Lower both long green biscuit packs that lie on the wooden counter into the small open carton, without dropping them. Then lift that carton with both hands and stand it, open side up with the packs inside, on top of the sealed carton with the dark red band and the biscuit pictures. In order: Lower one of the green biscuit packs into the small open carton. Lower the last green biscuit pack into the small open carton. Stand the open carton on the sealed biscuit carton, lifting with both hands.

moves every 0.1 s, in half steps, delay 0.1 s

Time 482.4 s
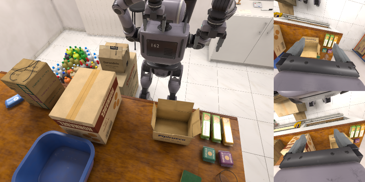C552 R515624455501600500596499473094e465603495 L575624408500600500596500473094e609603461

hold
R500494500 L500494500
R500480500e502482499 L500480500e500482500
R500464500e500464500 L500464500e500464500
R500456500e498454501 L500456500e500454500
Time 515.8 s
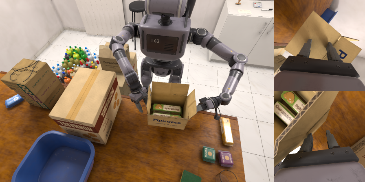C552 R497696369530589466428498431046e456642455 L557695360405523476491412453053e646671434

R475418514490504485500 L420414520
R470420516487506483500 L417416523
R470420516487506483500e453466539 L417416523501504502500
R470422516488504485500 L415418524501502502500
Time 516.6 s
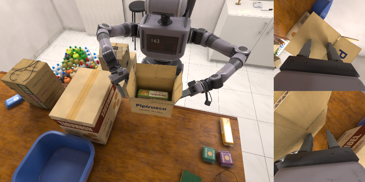C552 R474664374537579451422498438046e436629470 L534663364406524475490412454053e637652428

R460432517486506486500 L409430524
R453440518484506485500 L400438525498500501500
R449448517484506485500 L397446526
R442458517482506486500 L393454528
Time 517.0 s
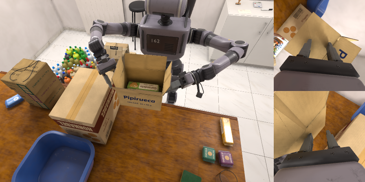C552 R460650378539572442418498443045e428628479 L520649366407525474489412454053e627640425

R442466517482506486500 L393466528501500502500
R441478518482506486500e461518545 L390476526500500500500
R439486519480506486500e462520542 L388484527
R438492517480506486500 L387490528500500500500
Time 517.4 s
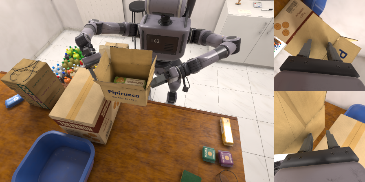C552 R442643382540560431414499449045e419631489 L502642368407526473488412454053e612631423

R438498517481506488500 L387496528
R438500517481506488500 L389496529
R437500515481506490500 L389498529501500502500
R437498515479506491500 L388496527
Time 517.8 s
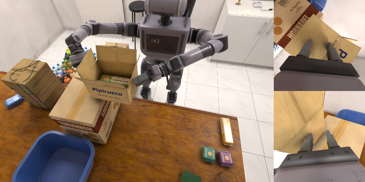C552 R425643385538549422410499456045e411638498 L485641370408528472487412454053e595628423

R439498514479504491500 L388496527501500502500
R439500514479504491500 L391498528501500502500
R442500511482504492500 L394498529501500502500
R454500509488502496500 L405500527
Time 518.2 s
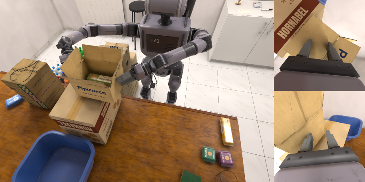C552 R404643390534533412407499464045e407646504 L464641373409529471486412455053e575629427

R470500505493498498500 L422502525501500504500
R489506500 L440508523
R500512496 L455514523
R511516494 L464522522
